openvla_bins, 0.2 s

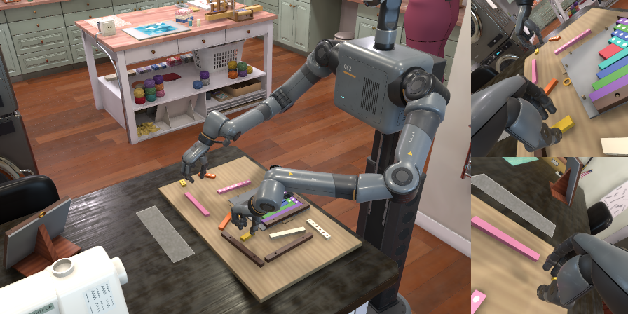R -147 74 1668, 4 85 53, -89 27 -37, 24, tips 17 26 124, 25 67 125, 6 67 125, -13 40 66. L 38 226 1432, 0 84 55, 68 40 -61, 25, tips 17 -26 124, 25 -67 125, 6 -68 125, -13 -41 67. Base. Camera 997, -2 -85 -52

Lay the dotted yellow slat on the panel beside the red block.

101 126 141 126 128 134 65 128 128 128 128 128 128 128 128 128 128 128 128 128 128 128 128 128 128 66 128 128 128 128 128 128 128 128 128 128 128 128 128 128 128
